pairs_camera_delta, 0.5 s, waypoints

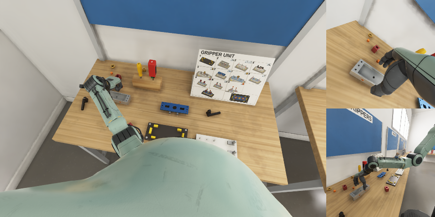R -305 -101 1004, 1 51 86, 26 -83 49, 82, tips 20 6 149, 30 107 150, 8 107 150, -13 48 80. Base. Camera 887, 0 -51 -86

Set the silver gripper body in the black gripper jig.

position x=-1 y=+1 z=+3 rotation rx=+0.2 ry=-0.3 rz=+0.1 grip=-1 thumb thumb_x=+0 thumb_y=+0 thumb_z=+0 index index_x=+1 index_y=+0 index_z=+0 middle middle_x=+0 middle_y=+0 middle_z=+0 ring ring_x=+0 ring_y=+1 ring_z=+0
